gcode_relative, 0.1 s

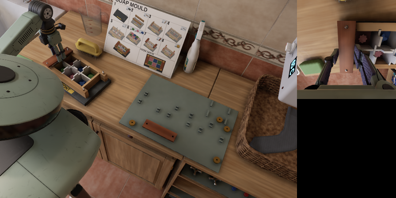R 515 413 96, 0 0 -100, -3 -100 0, 43. Base. Camera 71 -371 911, 50 27 -82, 56 -82 7

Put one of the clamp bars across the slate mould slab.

G91 G1 X-0.8 Y-0.6 Z-2.1 A0.0 B0.0 C0.0 S33.4
